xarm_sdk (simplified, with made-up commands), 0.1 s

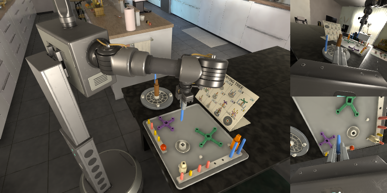R 384 -416 1043, 0 0 -100, -42 -91 0, 12. L 482 209 988, 30 -95 0, -95 -30 0, 0. Base. Camera -272 -827 1753, 52 57 -64, 71 -70 -5
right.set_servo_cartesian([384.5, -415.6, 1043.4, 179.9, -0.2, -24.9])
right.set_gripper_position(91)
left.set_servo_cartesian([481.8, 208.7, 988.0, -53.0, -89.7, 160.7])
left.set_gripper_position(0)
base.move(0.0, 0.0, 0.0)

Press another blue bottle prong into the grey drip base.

right.set_servo_cartesian([395.5, -353.2, 1036.4, 180.1, -0.2, -24.9])
right.set_gripper_position(0)
left.set_servo_cartesian([481.9, 208.6, 987.8, -31.5, -89.8, 139.1])
left.set_gripper_position(3)
